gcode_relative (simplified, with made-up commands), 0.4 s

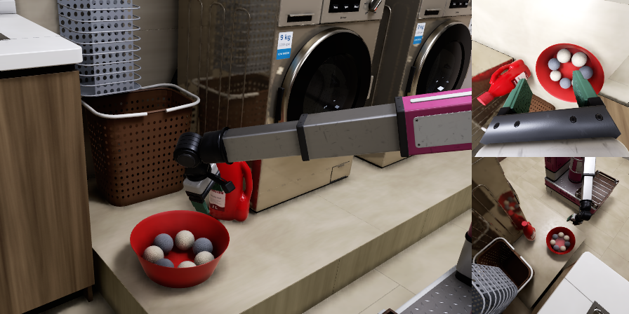R 350 -709 323, -42 -5 -91, 84 35 -41, 72. Camera 1031 156 965, -60 -68 -42, -77 64 7

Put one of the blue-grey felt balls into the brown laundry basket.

G91 G1 X-32.8 Y-56.4 Z-71.2 A-4.1 B3.7 C-14.0 S72.0
